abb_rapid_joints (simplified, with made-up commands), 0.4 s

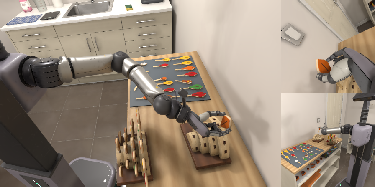R joints 74 44 -74 93 -6 36 -149, 18 -786 220, 36 -93 -1, -86 -32 -40, 25, tips 13 13 104, 13 64 105, 5 38 53, -8 36 47. Torso joints 825. Base. Camera -398 -664 712, 70 24 -67, 23 -97 -11
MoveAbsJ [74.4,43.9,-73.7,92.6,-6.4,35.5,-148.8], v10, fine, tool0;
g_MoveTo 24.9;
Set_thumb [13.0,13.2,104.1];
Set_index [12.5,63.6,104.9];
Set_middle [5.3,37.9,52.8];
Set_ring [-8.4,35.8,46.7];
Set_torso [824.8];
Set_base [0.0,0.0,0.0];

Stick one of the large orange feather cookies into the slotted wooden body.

MoveAbsJ [69.6,46.1,-72.3,86.5,-6.7,33.0,-145.4], v80, fine, tool0;
g_MoveTo 9.9;
Set_thumb [13.3,23.3,102.6];
Set_index [13.7,52.1,103.0];
Set_middle [5.3,37.9,52.7];
Set_torso [823.7];
Set_base [-0.1,0.0,0.0];
